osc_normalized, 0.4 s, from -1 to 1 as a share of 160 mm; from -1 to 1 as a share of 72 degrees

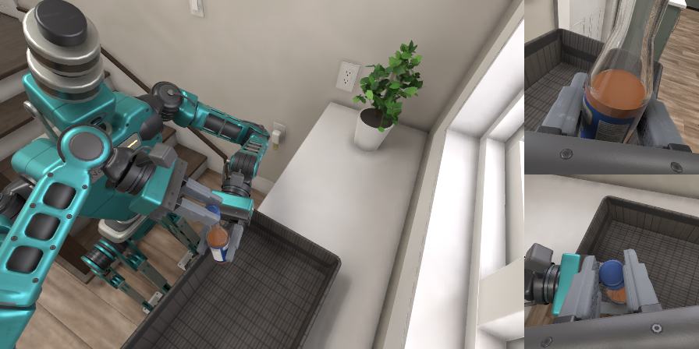R 421 -39 1197, 66 33 -67, 45 -90 0, 26. L 426 -58 1068, 25 -95 -21, -97 -25 0, 50. Camera 620 -225 1606, -30 56 -77, 87 49 1

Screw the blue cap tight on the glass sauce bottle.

[0.004, 0.000, -0.002, 0.000, 0.000, 0.000, 0.04, 0.000, 0.000, 0.000, 0.000, 0.000, 0.000, 0.14]
